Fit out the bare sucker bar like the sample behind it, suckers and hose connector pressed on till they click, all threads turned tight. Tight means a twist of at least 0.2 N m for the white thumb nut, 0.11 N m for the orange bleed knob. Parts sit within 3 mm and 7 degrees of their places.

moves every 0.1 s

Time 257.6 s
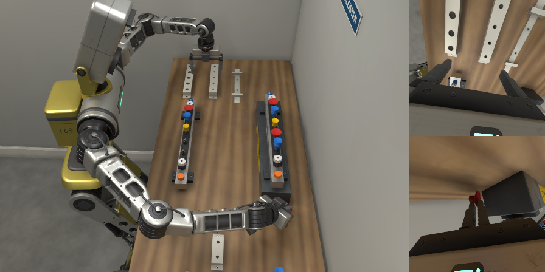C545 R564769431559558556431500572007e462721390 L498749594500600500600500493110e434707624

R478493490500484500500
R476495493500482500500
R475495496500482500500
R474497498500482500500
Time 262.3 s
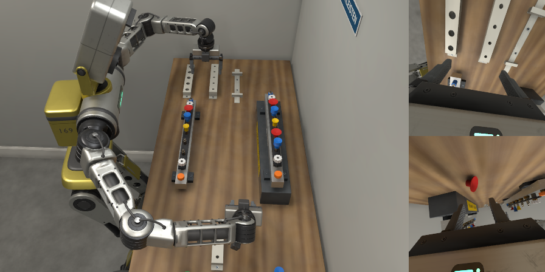C545 R526763431510559580401500512054e452719381 L498749594500600500600500493110e434707624

R502500502500519500500
R502500502500519500500
R501501502499519500500
R501501501499518500500
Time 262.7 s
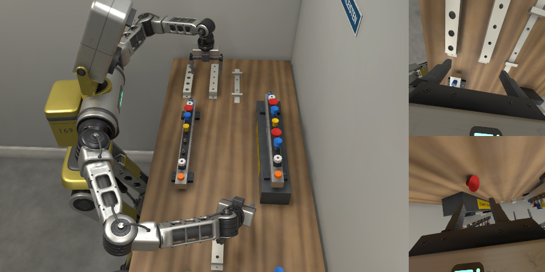C545 R527763432532560574408500539054e442716376 L498749594500600500600500493110e434707624

R501501501500518500500
R501502501500519500500
R501502500499519500500
R501502500499519501500
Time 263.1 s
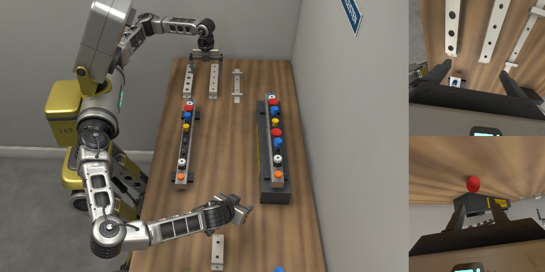C545 R528764433550561562422500563054e435714373 L498749594500600500600500493110e434707624

R501501500500519501500
R500501500500518500500
R500502500500517500500
R500502500500517501500
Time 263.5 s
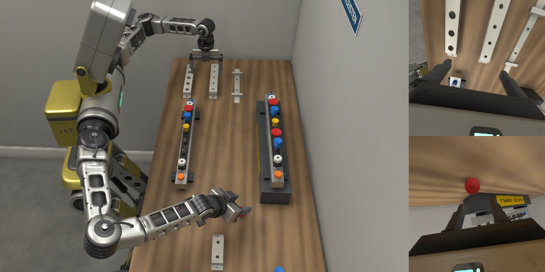C545 R527765433564561547441500581054e433712372 L498749594500600500600500493110e434707624

R500502500500517501500
R500503499500518501500
R501503498500519501500
R501503498500519500500
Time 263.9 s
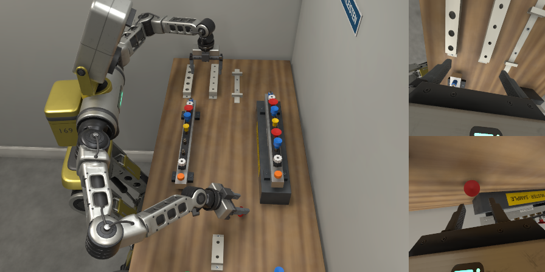C545 R527766433573562528464500593054e433713372 L498749594500600500600500493110e434707624

R501503497500519500500e511503504
R501503497500517500500
R501501497500512500500
R500502499500507500500
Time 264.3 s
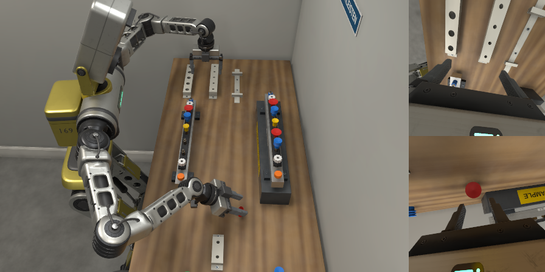C545 R528767431578562512484500599054e437715373 L498749594500600500600500493110e434707624

hold
R500500500
hold
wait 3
R500513500
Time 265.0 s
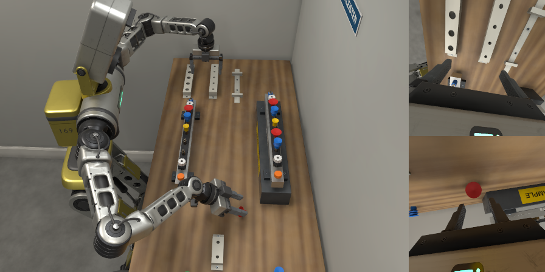C545 R528767432578562511486500599054e438715374 L498749594500600500600500493110e434707624

R500524500
R499525500
R499516500
R500508500
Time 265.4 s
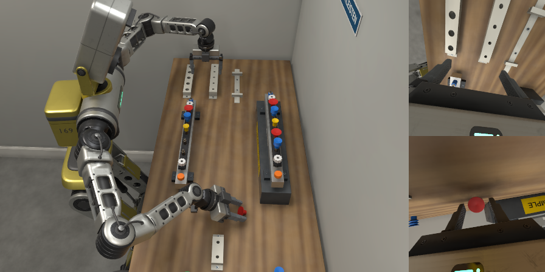C545 R527776432578562511486500599054e439718375 L498749594500600500600500493110e434707624

hold
hold
hold
R500500500500500500475
hold
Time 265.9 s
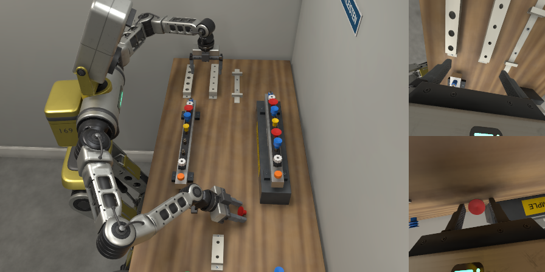C545 R528777432578562511486500599049e439718375 L498749594500600500600500493110e434707624

hold
hold
hold
R500500500500500500493
R500500500500500500504
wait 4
R500493500
R499486501500500501500
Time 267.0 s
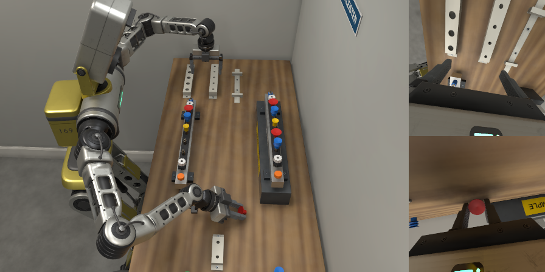C545 R528776432578562511486500599035e439718375 L498749594500600500600500493110e434707624

R494482508499499505500
R487483518498497509500
R479484530498496514500
R472485538497495517500
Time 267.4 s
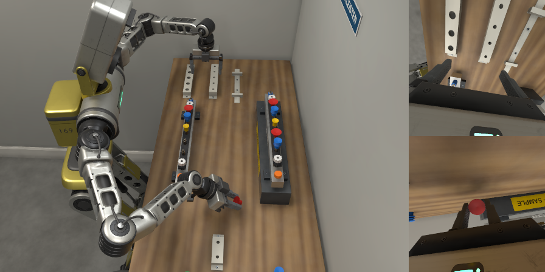C545 R522768439569571513482500598035e442716375 L498749594500600500600500493110e434707624

R469486542496494518500
R469487542496494518500
R469487542495494518500e539491524
R468487542495495518500
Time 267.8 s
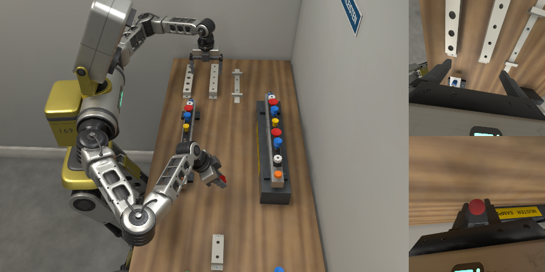C545 R509762457547587513474500597035e456714383 L498749594500600500600500493110e434707624

R468486542495495518500
R468486541495495518500
R469486541494495518500
R469485541494494517500
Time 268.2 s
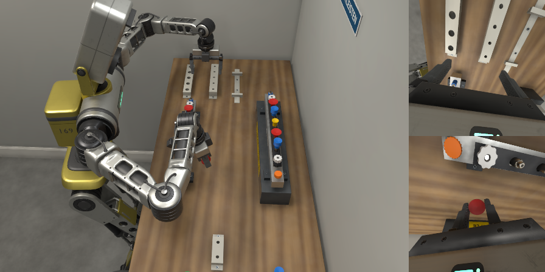C545 R496756474522597508467500594035e473710399 L498749594500600500600500493110e434707624

R468485541493494517500
R468485540493495517500
R470487539493495516500
R472489536494495515500e514487548
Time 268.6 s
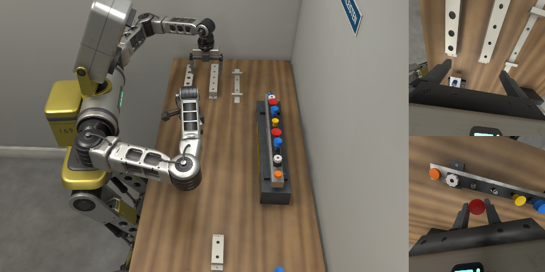C545 R482750492497600498459501591035e484706421 L498749594500600500600500493110e434707624

R479496526496497511500e507483532
R488502515497498507500
R495504506
hold
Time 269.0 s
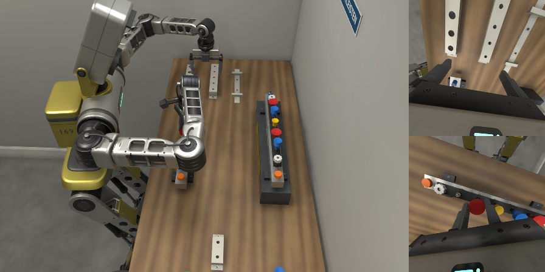C545 R476749499486599492455500590035e486702432 L498749594500600500600500493110e434707624

hold
hold
hold
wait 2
R500506500500500500490
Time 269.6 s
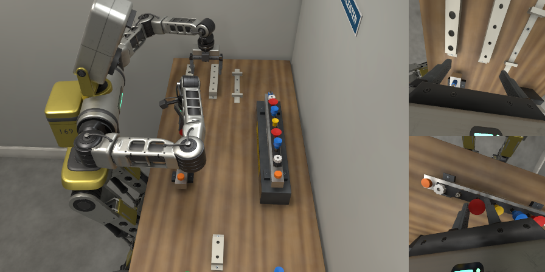C545 R476750499486599493455500590035e486702431 L498749594500600500600500493110e434707624

R500512500
R500514500
R500512500
R500508500
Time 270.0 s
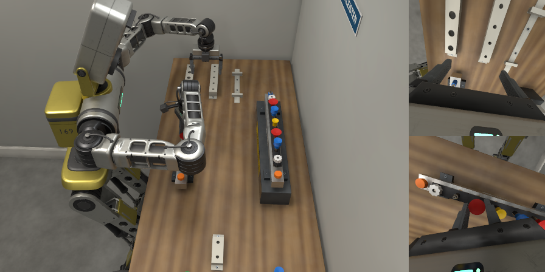C545 R476755499486599493455500590034e486705431 L498749594500600500600500493110e434707624

hold
hold
R500506500
R500511500
R500515500
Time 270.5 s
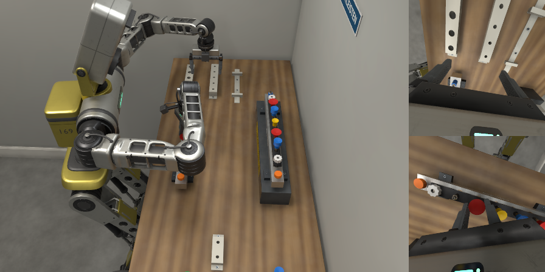C545 R476755499486599493455500590034e486705431 L497749594500600500600500493110e434707624

R500517500
R500518500
R500516500
R500509500
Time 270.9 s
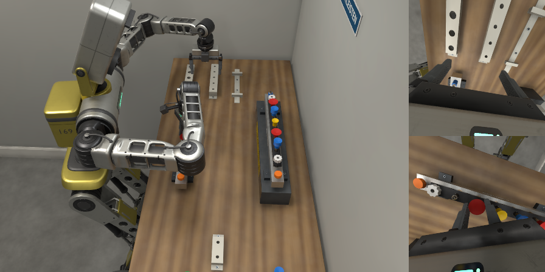C545 R476756499486599493455500590034e486705431 L497749594500600500600500493110e434707624

R500501500
R500498500
R500497500
hold
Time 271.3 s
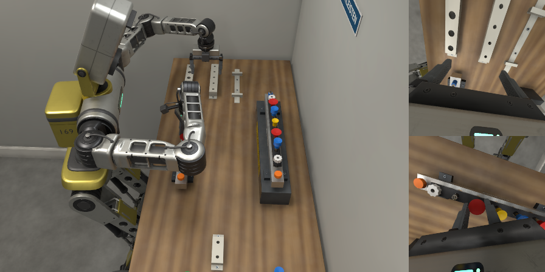C545 R476755499486599493455500590034e486705431 L498749594500600500600500493110e434707624

hold
hold
R500497500500500500513
hold
hold
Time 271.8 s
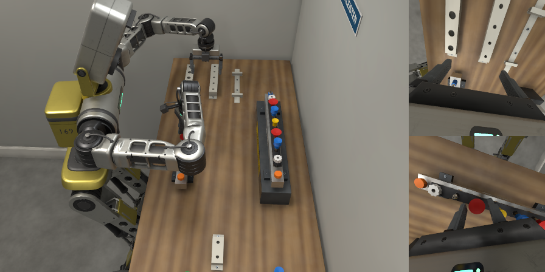C545 R476754499486599493455500590047e486705431 L498749594500600500600500493110e434707624

hold
R500501500
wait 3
R500495500
R501489499
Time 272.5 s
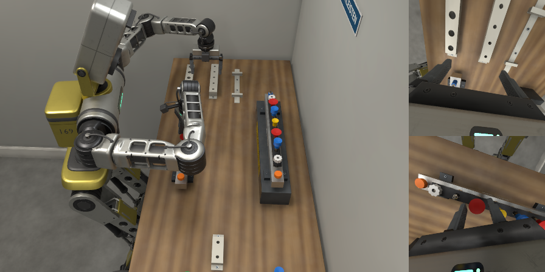C545 R476754499486599493455500590047e486704431 L498749594500600500600500493110e434707624

R505486493501501499500
R510486484501501498500
R517492471501502497500
R524498461502503497500
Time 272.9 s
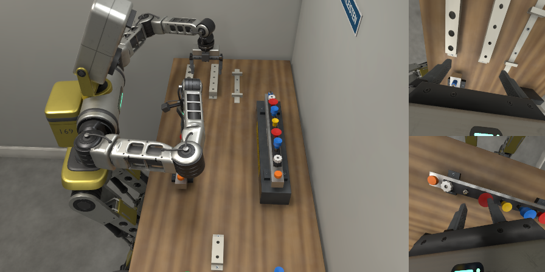C545 R480749493488599494457500590047e484702424 L498749594500600500600500493110e434707624

R528504456502503496500
R528506454502502496500
R528507454501502495500
R528507454502503495500
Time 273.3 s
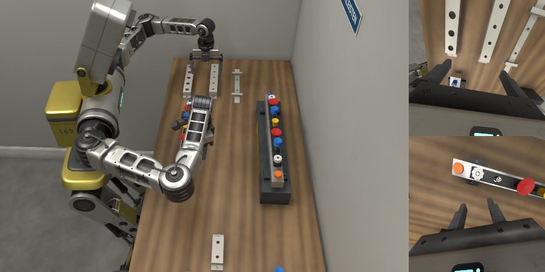C545 R492751473494600498461500592047e477704405 L498749594500600500600500493110e434707624

R528507455502503495500
R529507454501503495500e477501470
R529507454501503496500
R528507455502503496500
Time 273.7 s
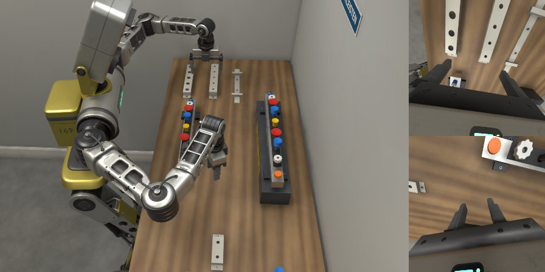C545 R504754454501600501465500594047e467705392 L498749594500600500600500493110e433706624

R528508454502503495500
R529507454501503495500
R529506454501503495500
R528506454501503495500
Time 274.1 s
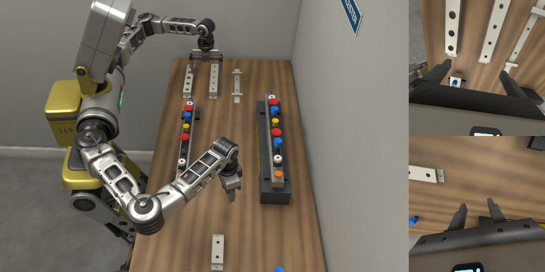C545 R516757434508600503469500595047e458708385 L498749594500600500600500493110e433707624

R528507454501503495500
R528507454501502495500
R528507455501502495500
R529506454501503495500
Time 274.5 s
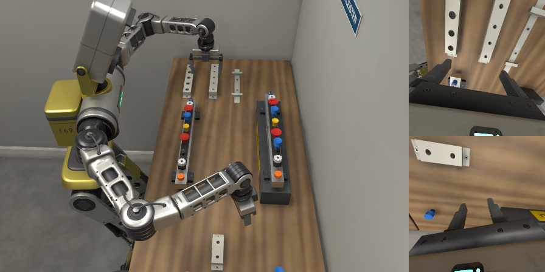C545 R528760414514599505472500596047e455709382 L498749594500600500600500493110e433707624

R529506454501503495500
R529507455501503494500
R529507455501503494500
R528507455501503495500
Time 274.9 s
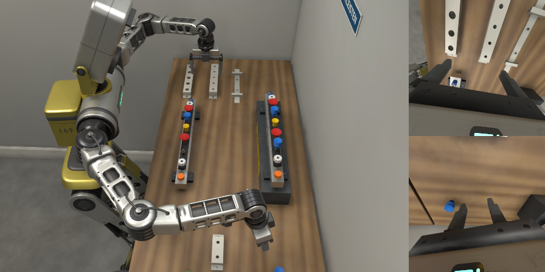C545 R541763394522597506476500597047e457711383 L498749594500600500600500493110e433707624

R527508458501503495500
R525509462501502495500
R518510473500502496500
R510510486
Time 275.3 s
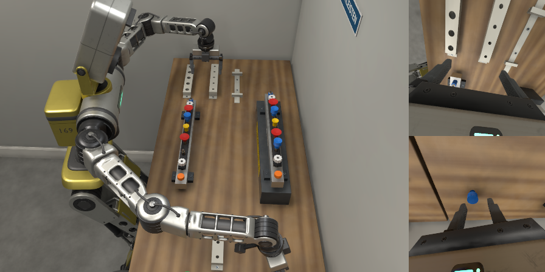C545 R550767378528596506480500598047e464713390 L498749594500600500600500493110e433707624

R505506495
hold
hold
hold
hold
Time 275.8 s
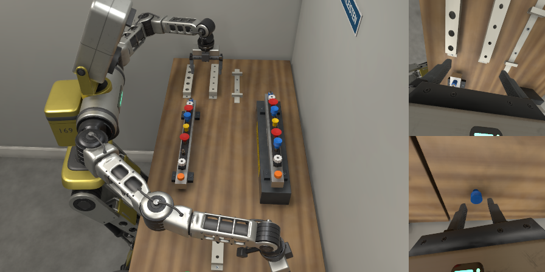C545 R551768376529596506480500598047e466713391 L498749594500600500600500493110e433707624

hold
hold
R500512500
R500522501
R500523501
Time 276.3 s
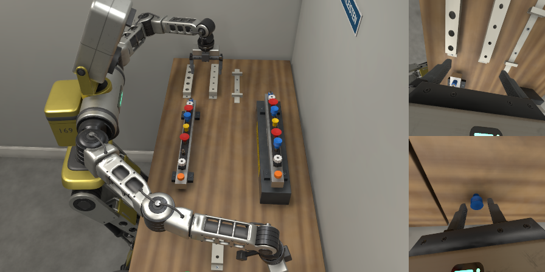C545 R551774377529596506480500598047e466715392 L498749594500600500600500493110e433707624

R501516501
R500508501
hold
R500500499
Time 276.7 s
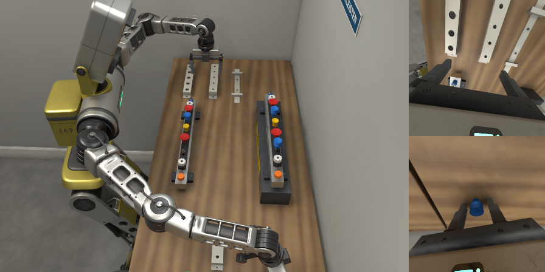C545 R551777377529596506480500598047e466717393 L498749594500600500600500493110e433707624

hold
hold
R500499500500500500473
hold
hold
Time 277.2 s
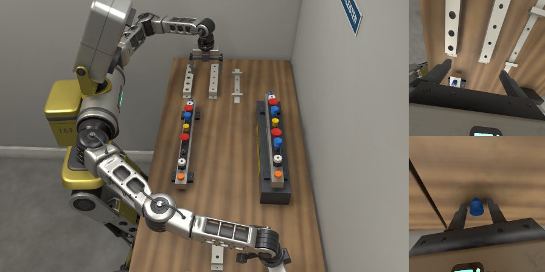C545 R551777377529596506480500598047e466717393 L498749594500600500600500493110e433707624

hold
hold
hold
hold
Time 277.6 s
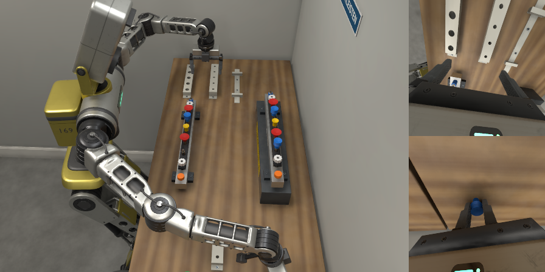C545 R551777377529596506480500598025e466717393 L498749594500600500600500493110e433707624

hold
hold
R500501500500500500495
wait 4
R500494500
R499487501
R493482509500498500500
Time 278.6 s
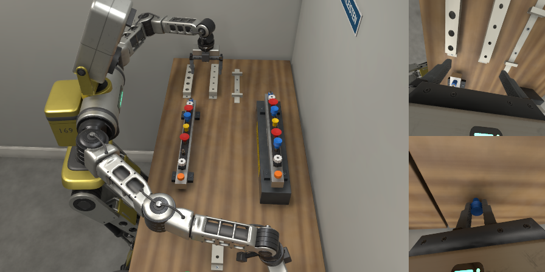C545 R551774377529596505480500598024e466716392 L498749594500600500600500493110e433707624

R486483520500495500500e480490479
R477485532500492500500
R470488542501491500500
R466489547501490500500
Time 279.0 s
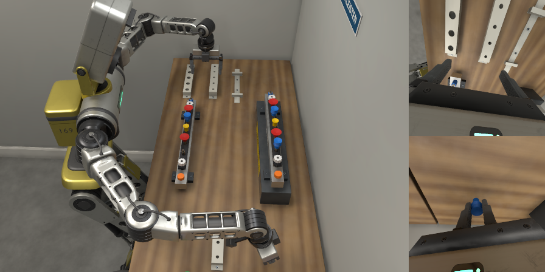C545 R542768389529596508471501596024e455712382 L498749594500600500600500493110e434707624

R466490548501490500500
R466490548501490501500
R466490548501490501500
R466490548500490501500
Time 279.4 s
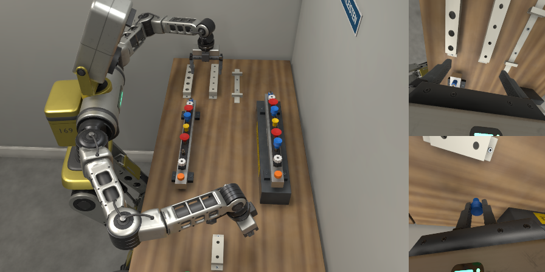C545 R528764410527596512457500590024e446711377 L498749594500600500600500493110e434707624

R467490548500490500500
R467490547501490500500
R466490547501490500500
R466490548500490501500e506494502
